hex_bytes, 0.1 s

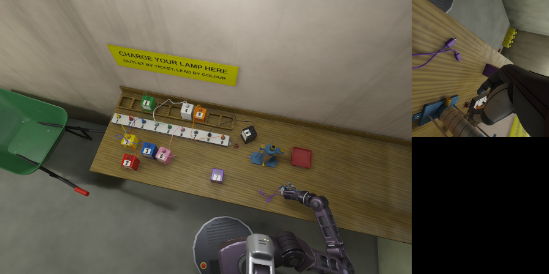R 400 1222 211, -11 57 82, -89 32 -34, 16, tips 12 19 104, 13 60 105, 6 36 62, -9 34 55, -18 33 50. Base. Camera 1387, -1 93 37, 100 1 0

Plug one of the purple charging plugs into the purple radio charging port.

8648CD8727467F4836CCE800800800800800800800800800800800800800800800800800800
